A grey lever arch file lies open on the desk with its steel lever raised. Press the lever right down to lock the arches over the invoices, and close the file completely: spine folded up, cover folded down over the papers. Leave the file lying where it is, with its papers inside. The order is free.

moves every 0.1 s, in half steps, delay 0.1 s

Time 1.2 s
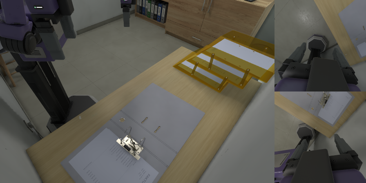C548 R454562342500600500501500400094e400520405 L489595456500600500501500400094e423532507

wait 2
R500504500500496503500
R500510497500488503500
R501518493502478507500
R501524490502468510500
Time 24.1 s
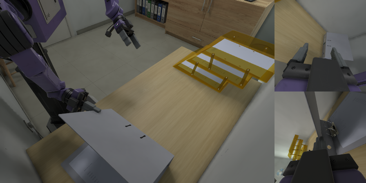C548 R462642343589521460460577451002e423551337 L499609420548543424449443436080e446532523

R475530471532502475500e458546469
R479530475530502476500
R484534482530502476500
R487534485530502476500
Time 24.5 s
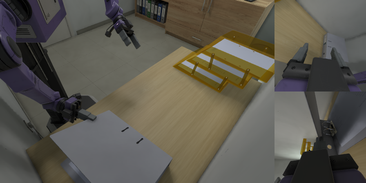C548 R458647337592513464475591469002e414560331 L499608420548543424449443436080e446532523

R491536489530502476500
R493534490532502477512
R496530496535502486500
R499526499539502496500
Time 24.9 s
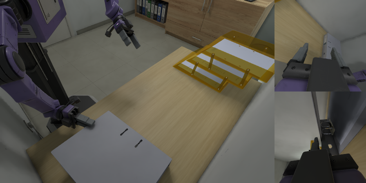C548 R456654335593505465490599489014e412570330 L499608420548543424449443436080e446532523

R500526500543504501500
R500528500543504504504
R499530499541506505500
R501528499540506504500
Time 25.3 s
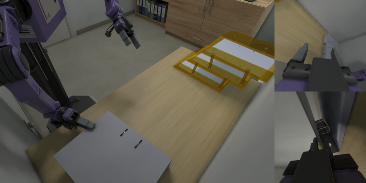C548 R456659335593514466490598516019e414571331 L499608420548543424449443436080e446532523

R503530497536506506500
R503536497533506506500 L504502496
R503532497527506500503
R503520500521508492500
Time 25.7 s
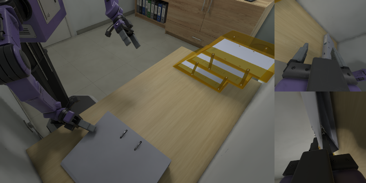C548 R457664335591523466490592537022e415570332 L499609420548543424449443436080e446532523

R500508503512506492500
hold
hold
hold
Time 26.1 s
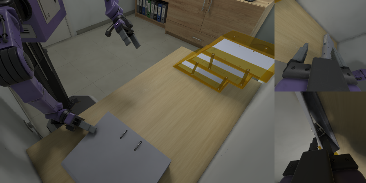C548 R457665335591522465495590544022e416573333 L499608420548543424449443436080e446532523

hold
hold
R485494513497498500500
R470488524496498502500
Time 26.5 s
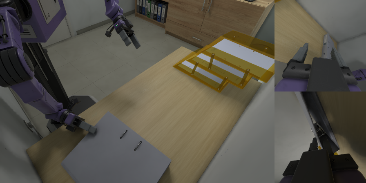C548 R457666335591522465495590544022e416573333 L499608420548543424449443436080e446532523

R452486537497498503500
R444482546499500501538
R447462546
R458438537
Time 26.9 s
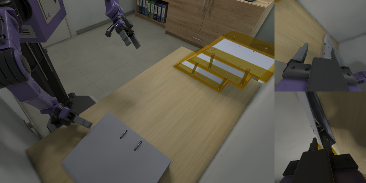C548 R448663342591523465493590542037e414573332 L499608420548543424449443436080e446532523

R473420524
R484418515
R493430507
R499450501
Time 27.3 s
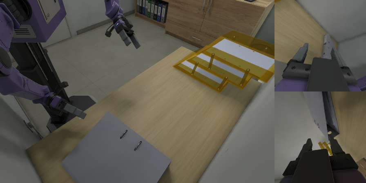C548 R443649346591524465493590543060e407564328 L499608420548543424449443436080e446532523

R501472499
R501488499
hold
hold
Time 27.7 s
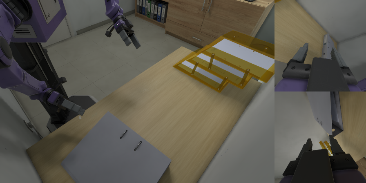C548 R443644347591523465493590543060e410558329 L499608420548543424449443436080e446532523

hold
hold
hold
R501500501
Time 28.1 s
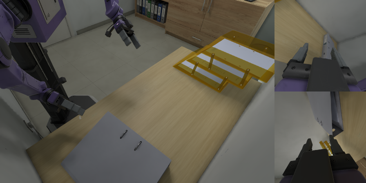C548 R443644347591523465493590542060e409558329 L499608420548543424449443436080e446532523

hold
R501500501
hold
hold
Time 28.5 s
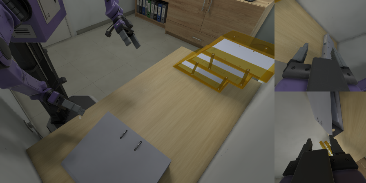C548 R443644347591523465493590542060e409558329 L499608420548543424449443436080e446532523

hold
hold
hold
hold
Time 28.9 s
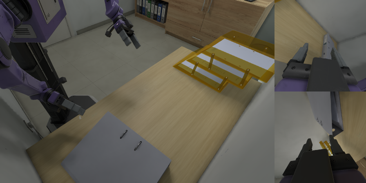C548 R443644347591523465493590542060e409558329 L499608420548543424449443436080e446532523

done
